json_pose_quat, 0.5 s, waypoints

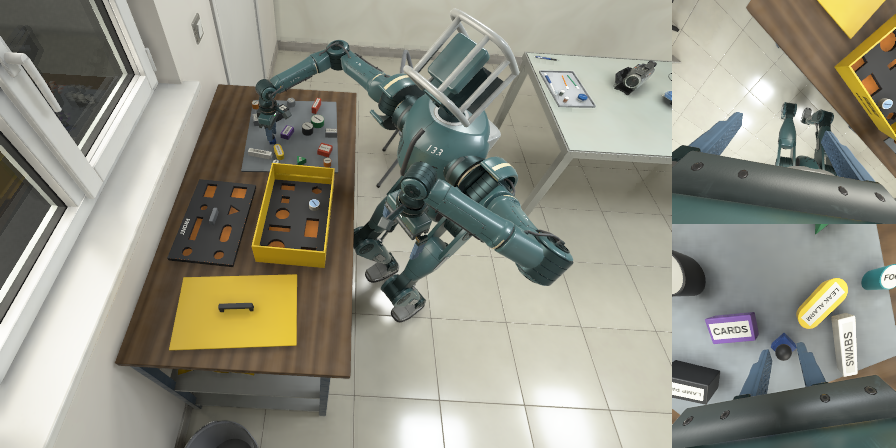R 382 -548 50, 0 0 -100, 69 73 0, 36. L 348 231 322, 0 0 -100, 0 -100 0, 110. Base. Camera 772 586 1107, -31 -48 -82, -87 49 4
{"right": {"position": [0.382, -0.548, 0.050], "rotation": [0.001, -0.371, -0.929, 0.001], "gripper": 0.036}, "left": {"position": [0.348, 0.231, 0.322], "rotation": [0.000, 1.000, 0.000, 0.000], "gripper": 0.110}, "base": [0.000, 0.000, 0.000]}

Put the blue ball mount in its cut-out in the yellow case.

{"right": {"position": [0.382, -0.548, 0.039], "rotation": [0.001, -0.375, -0.927, -0.004], "gripper": 0.028}}
